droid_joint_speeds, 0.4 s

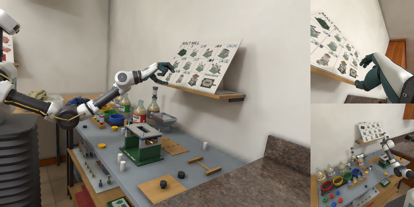R joints 64 2 68 -35 -24 33, 786 -291 399, 91 -22 -35, 33 -14 94, 49, tips 15 14 124, 24 78 126, 7 79 125, -10 40 66, -21 39 59. Torso joints 279. Base. Camera 340 -1138 471, 40 89 -22, 91 -40 8

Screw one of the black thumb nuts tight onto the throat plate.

[0.00, -0.01, 0.00, -0.02, 0.00, 0.00, 0.49, 0.000, 0.000, 0.000, 0.000, 0.000, 0.000, 0.000, 0.000, 0.000, 0.000, 0.000, 0.000, 0.000, 0.000, 0.000, 0.000, -0.042, -0.141, 0.426]
